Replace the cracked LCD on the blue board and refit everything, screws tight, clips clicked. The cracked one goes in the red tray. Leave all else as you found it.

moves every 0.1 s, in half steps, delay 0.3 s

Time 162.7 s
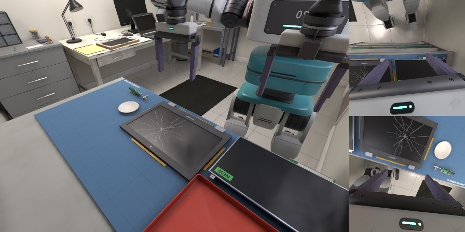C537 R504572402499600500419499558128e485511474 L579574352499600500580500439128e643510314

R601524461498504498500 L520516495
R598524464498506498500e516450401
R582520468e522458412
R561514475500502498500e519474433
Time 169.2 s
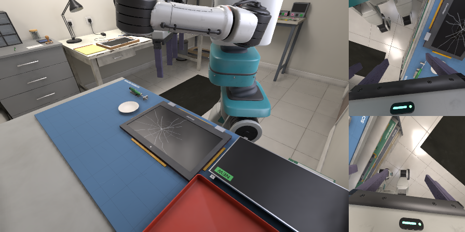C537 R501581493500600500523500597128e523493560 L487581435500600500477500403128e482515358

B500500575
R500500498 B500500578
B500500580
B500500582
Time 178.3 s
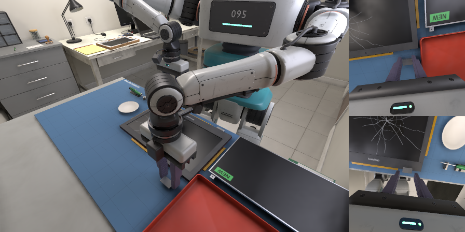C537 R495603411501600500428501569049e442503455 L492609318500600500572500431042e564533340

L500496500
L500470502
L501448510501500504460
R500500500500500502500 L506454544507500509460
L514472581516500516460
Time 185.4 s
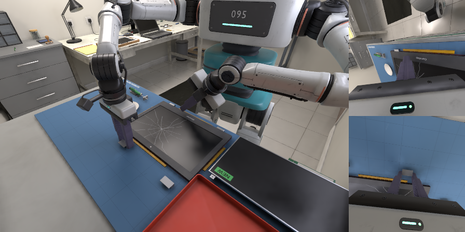C537 R455610355499600500428500570033e450518426 L505601392454577545555564447000e601548325

R498504500
R498502500
R496502501500500500516
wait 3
R500494500
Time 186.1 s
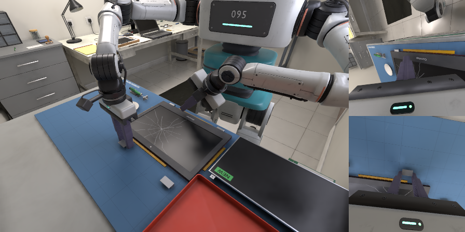C537 R455610355500600500428500569033e450518426 L505601392454577545555564447000e601548325

R500468502
R502442512
R501448546
R500468583
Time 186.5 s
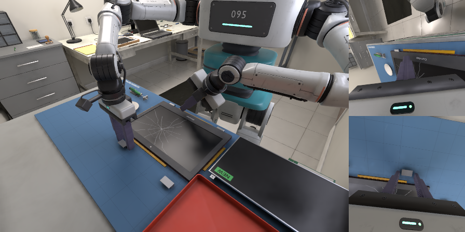C537 R455609355499600500428500570049e450517427 L505601392454577545555564447000e601548325

R501482605e467468594
R508488608500500500482e472476597 L494500501
R523494606e479488590 L467502495
R539498601 L437506487
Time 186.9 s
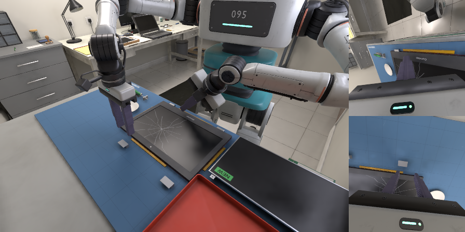C537 R455599367499600499428500570049e444510442 L505601392454577545555564447000e601548325

R556500593 L417508482
R566504581504500497500 L415510482
R555526561 L446520490
R536548539 L479532495
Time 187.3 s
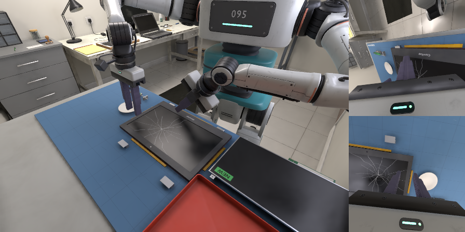C537 R461598390499600498428500570031e440508461 L495602390454577545555564447000e592549327

R519550519 L498532498
R507538505 L500526500
R500522500 L502524500
R498510498
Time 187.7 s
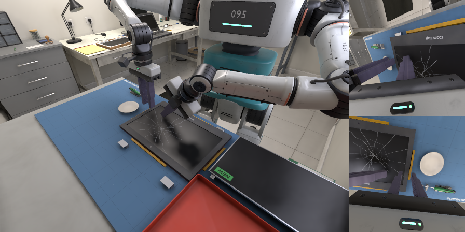C537 R471604401499600500428500570031e439512464 L485607388454577545555564447000e587551330

hold
R498502500500500500468
hold
hold
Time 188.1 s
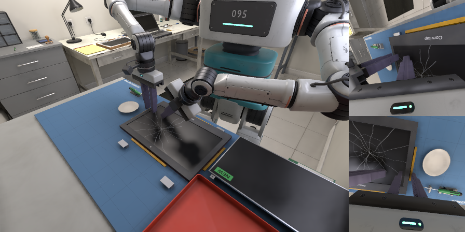C537 R472608401500600500428500570031e439513463 L486606388453575545554566447000e587552330

hold
hold
hold
hold
hold
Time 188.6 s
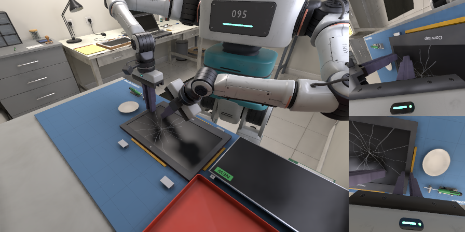C537 R472608402499600500428500570014e439513463 L486606388453575545554566447000e587552330

R498496498
R498492498
R498488498
R498484500
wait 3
L500492500
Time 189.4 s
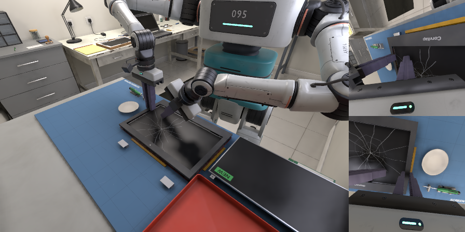C537 R472606402499600500428499570014e439512464 L485606388453575545554566447000e587552330

R496498499 L502460500
R486480504500502498500 L506428501495500495500
R469464511498504500500 L520426499491500491530
R440472521498508500500 L533452501484500484500
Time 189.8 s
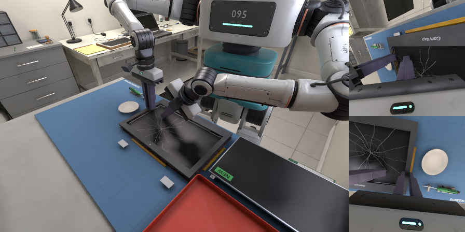C537 R471606402499600500428499570014e439512464 L485605388454576545555565447000e586550330

R415490530500512500500 L544482500478500475500
R404500534500514500500 L551496501474500471500
R402502534500514500500 L555500500474500471500
R404500536500512502500 L555500500474500473500
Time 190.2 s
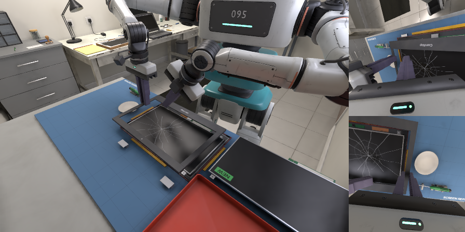C537 R462600405500600500431500572014e439514476 L491592388461584537561554442006e583537328

R404500536500512502500 L554500498474500473500e464450519
R404500534500514502500e507518531 L552498498474502471500e461450524
R404500534500514500500 L550498499476502473500e463460526
R404500534500512500500 L542500500480500477500e467470525
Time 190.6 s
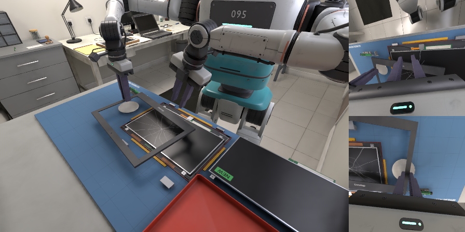C537 R441600413500600500438500579014e440518487 L503592388480596519569528434030e576526331

R404498532500512502500 L532502499486500484500
R404500534500514502500 L518522499491500491500
R404500534500514502500 L506544499
R404502534500512502500 L500552500
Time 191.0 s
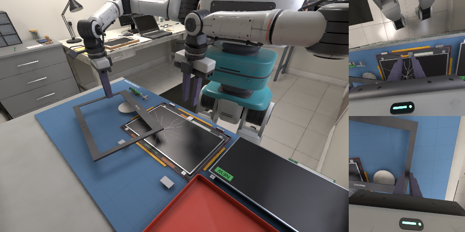C537 R419600420501600500446500584014e441520491 L513592388498600503572504431030e569519336

R410506531500512502500 L498546500
R438526521498508502500 L500528500
R467544511498504502500 L500510502
R488542504
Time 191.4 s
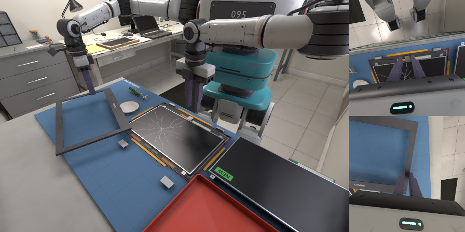C537 R398601428501600500455500589014e440521488 L514600388500600500572500431030e568523337

R498528498
R500514498
R502504500500500500500
hold
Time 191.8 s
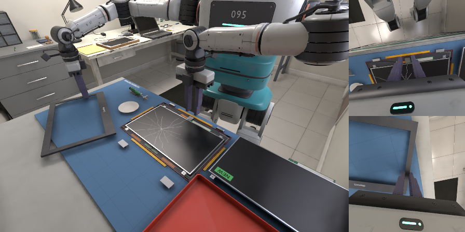C537 R392608430500600500458500591014e439523485 L514603388500600500572500431030e568524337

hold
R500502500500500500517
hold
hold
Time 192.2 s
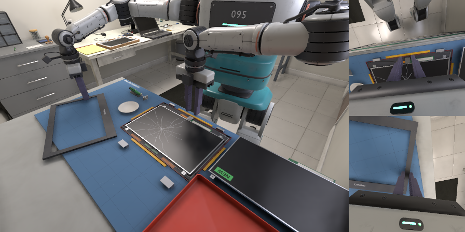C537 R392609430500600500458500591014e439523485 L514603388500600500572500431030e568524337

hold
hold
hold
R502482500e503490506
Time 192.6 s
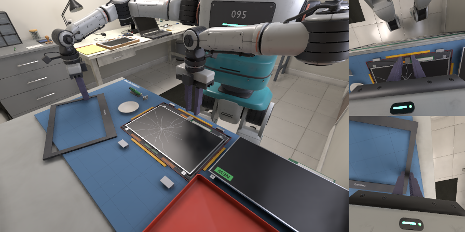C537 R392609430500600501458499591031e439523485 L514603388500600500572500431030e568524337

R502454500e503482508
R523442491495498497468
R559456475489494494500
R588476465486490490500
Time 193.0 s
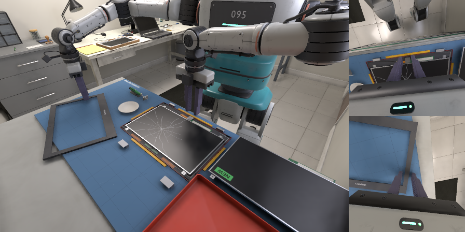C537 R392605430500600500458500591031e440521486 L514603388500600500572500431030e568524337

R601492461484490486500
R605500458482490486500
R607502458482488486500
R609502460482488486500
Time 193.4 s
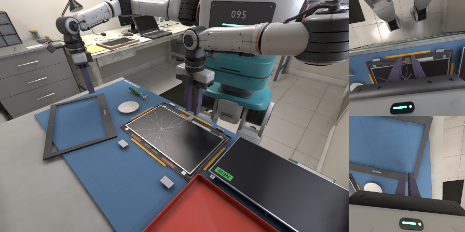C537 R409599423506599491453511587000e442522494 L514603388500600500572500431030e568524337

R609502460482490484500
R607500458482490484500
R605500458482488486500
R607500460482488486500
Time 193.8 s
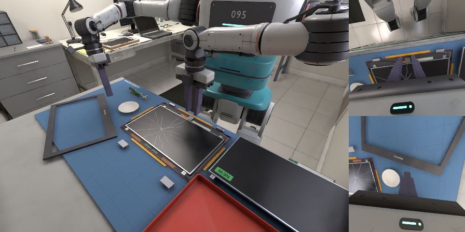C537 R432599415517596479448527581000e444525500 L514603388500600500572500431030e568524337

R607500460482488484500e502500500
R607498460482490484500e499496494
R607498460482490486500e496496488
R605498460482488486500e492498485 L500508500
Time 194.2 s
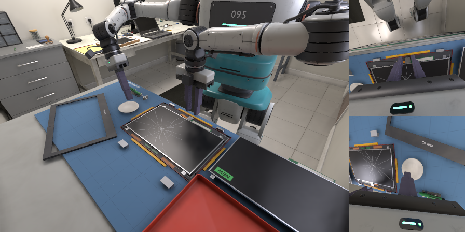C537 R456599406528590468444543571000e445526501 L514603388500600500572500431030e568524337

R605498460482488486500e489498477 L500522498
R596508464482490488500e487500469 L500530498
R579524470486492490500e486500462 L502528500
R552536482491494493500 L500518500500500500470
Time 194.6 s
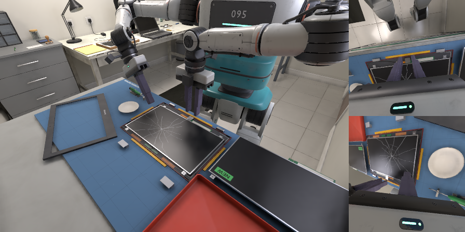C537 R479598397540582459444557560000e443525497 L514605388500600500572500431030e568525337

R521540493495498497500
R504536497e497516490 Le500500498
R498530500
R498524500 L500500500
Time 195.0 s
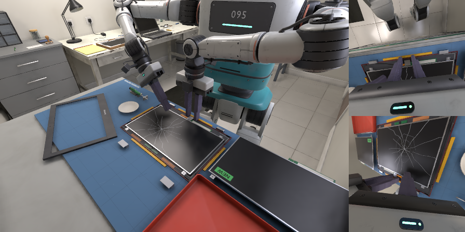C537 R491606393546577455445564553000e441526490 L514609388500600500572500430019e567527337

hold
hold
L500498500
L500494500
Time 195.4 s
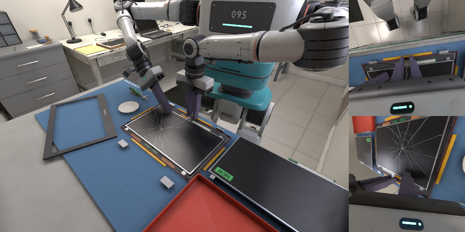C537 R491607393546576454445565552000e441528491 L514609388500600500572500431019e567527337

L500490498
L498490498
hold
hold
